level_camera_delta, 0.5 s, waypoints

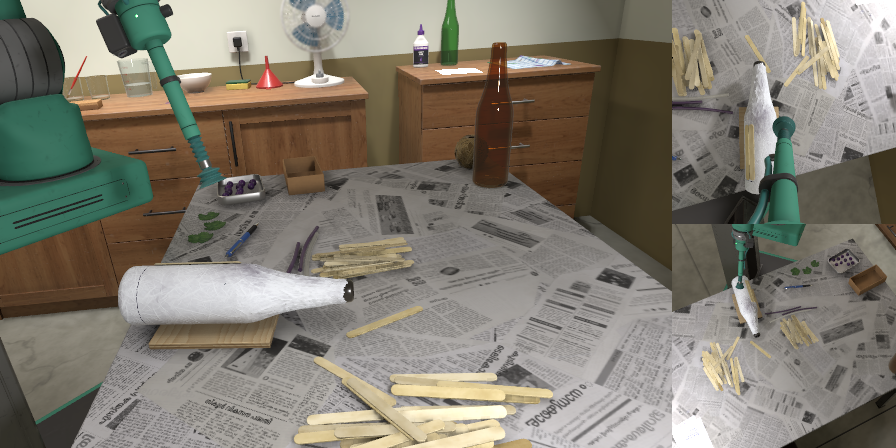R -147 173 517, 31 91 -26, 7 -29 -95, 40. Camera 1122, -2 41 91, 100 6 0

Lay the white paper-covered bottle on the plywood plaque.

done
